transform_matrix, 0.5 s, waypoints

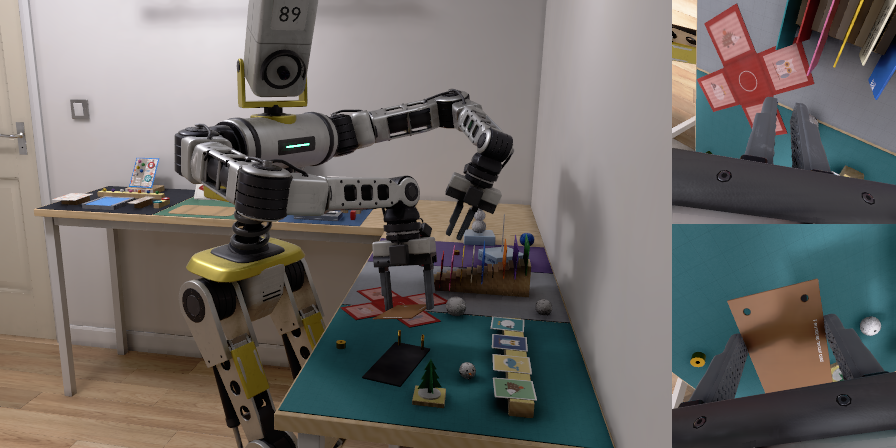R 454 -67 85, 22 -12 -97, 94 31 17, 69. L 399 201 161, -31 -18 -93, 82 45 -36, 14. Base. Camera 1053 -1014 512, -62 75 -24, 77 63 0
right matrix: -0.277 0.936 0.218 0.454 0.943 0.308 -0.125 -0.067 -0.184 0.171 -0.968 0.085; gripper: 0.069
left matrix: -0.486 0.818 -0.309 0.399 0.874 0.450 -0.183 0.201 -0.010 -0.359 -0.933 0.161; gripper: 0.014
base: 0.000 0.000 0.000

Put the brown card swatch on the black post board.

right matrix: -0.217 0.974 0.060 0.474 0.937 0.225 -0.268 -0.112 -0.275 -0.002 -0.961 0.061; gripper: 0.061
left matrix: -0.449 0.892 -0.044 0.357 0.893 0.449 -0.028 0.278 -0.005 -0.051 -0.999 0.122
